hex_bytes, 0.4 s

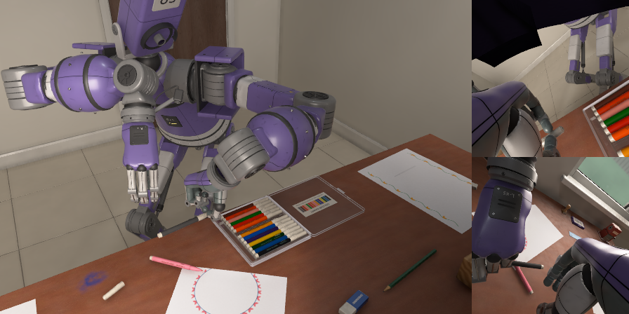R -180 482 645, -5 100 0, 16 1 -99, 25, tips 15 27 125, 21 67 126, 4 67 125, -12 68 122. L -74 547 641, -13 99 -10, 63 0 -77, 0, tips 17 -35 107, 19 -55 108, 7 -45 63, -10 -43 56. Camera 617, -1 53 85, 100 2 0

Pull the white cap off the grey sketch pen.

94799F8D17EB7F76F0BB08008008008008008008008008008008008008198488188B484DC16FFF800800800800800800800800800800800800
